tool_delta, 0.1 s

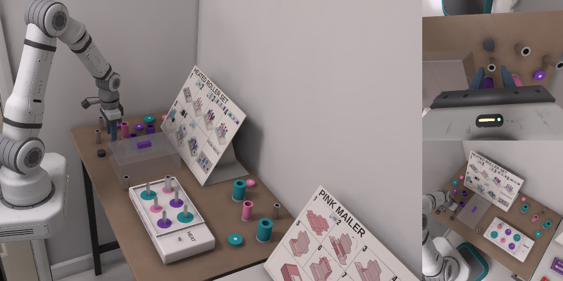R -321 1005 1519, 0 100 0, -48 0 88, 37. Base. Camera 1085, 3 56 83, 100 -5 0

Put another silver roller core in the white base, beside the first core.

R501498513 B500500500
